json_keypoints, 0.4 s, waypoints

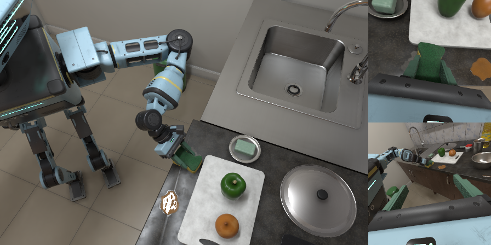R 499 -112 262, -1 96 -27, 100 -1 -9, 110. L 465 469 25, 57 43 -70, 59 -81 -1, 47. Camera 869 297 959, -50 20 -84, 39 92 -1
{"right": {"points": [499.9, -227.5, 294.2, 433.8, -111.0, 267.9, 563.3, -112.8, 256.1]}, "left": {"points": [396.2, 417.7, 108.4, 484.8, 442.1, 24.3, 445.3, 495.7, 24.7]}}

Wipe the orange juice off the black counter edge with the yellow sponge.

{"right": {"points": [500.3, -227.5, 294.0, 434.2, -111.0, 267.7, 563.7, -112.8, 255.9]}, "left": {"points": [434.4, 380.5, 106.9, 522.1, 405.7, 22.8, 484.4, 457.0, 22.9]}}
